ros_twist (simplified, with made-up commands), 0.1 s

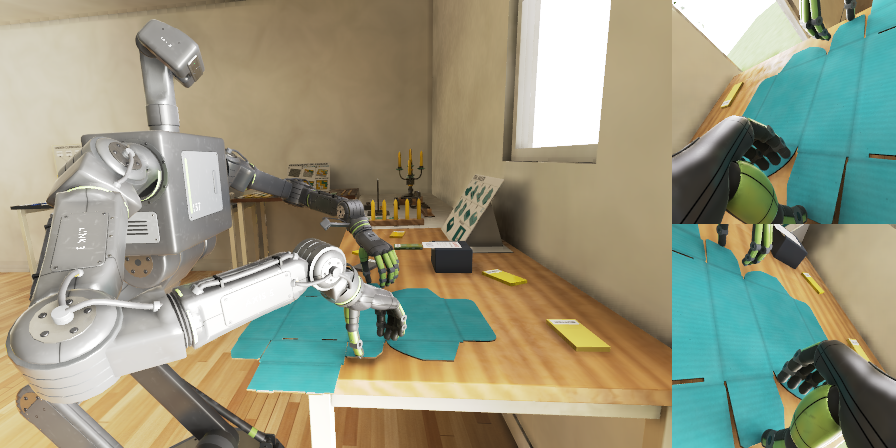R 471 -160 31, 9 10 -99, 65 75 13, 53, tips 12 10 125, 21 78 126, 4 78 125, -12 79 122, -27 80 109. L 482 153 31, 10 -11 -99, -62 77 -15, 53, tips 13 -9 125, 21 -78 126, 4 -78 125, -12 -78 122, -27 -80 109. Base. Camera 482 -754 360, -11 98 -18, 99 11 -4

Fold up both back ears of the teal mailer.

right_twist: {linear: {x: 0.004, y: 0.027, z: 0.058}, angular: {x: 0.00, y: 0.00, z: 0.00}}
right_gripper: {position: 0.039}
right_thumb: {thumb_x: 0.004, thumb_y: 0.010, thumb_z: -0.005}
right_index: {index_x: 0.000, index_y: 0.000, index_z: 0.000}
right_middle: {middle_x: 0.000, middle_y: 0.000, middle_z: 0.000}
right_ring: {ring_x: 0.000, ring_y: 0.000, ring_z: 0.000}
right_little: {little_x: 0.000, little_y: 0.000, little_z: 0.000}
left_twist: {linear: {x: -0.002, y: -0.026, z: 0.061}, angular: {x: 0.00, y: 0.00, z: 0.00}}
left_gripper: {position: 0.039}
left_thumb: {thumb_x: 0.003, thumb_y: -0.011, thumb_z: -0.005}
left_index: {index_x: 0.000, index_y: 0.000, index_z: 0.000}
left_middle: {middle_x: 0.000, middle_y: 0.000, middle_z: 0.000}
left_ring: {ring_x: 0.000, ring_y: 0.000, ring_z: 0.000}
left_little: {little_x: 0.000, little_y: 0.000, little_z: 0.000}
cmd_vel: {linear: {x: 0.000, y: 0.000}, angular: {z: 0.00}}
